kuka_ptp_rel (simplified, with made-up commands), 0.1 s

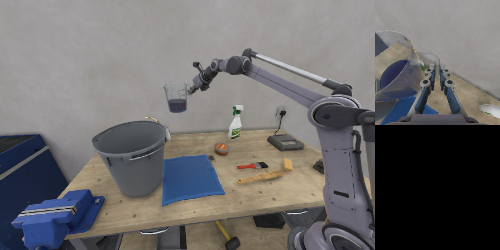R joints -1 24 70 3 36 -6, 691 18 385, 81 4 -58, 8 -100 4, 9. Camera 78 430 520, 76 -49 -42, -54 -84 0

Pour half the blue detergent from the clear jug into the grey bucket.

PTP_REL {A1 -2.58, A2 -0.30, A3 -1.64, A4 -6.01, A5 -0.50, A6 2.82}
GRIP(0.0)
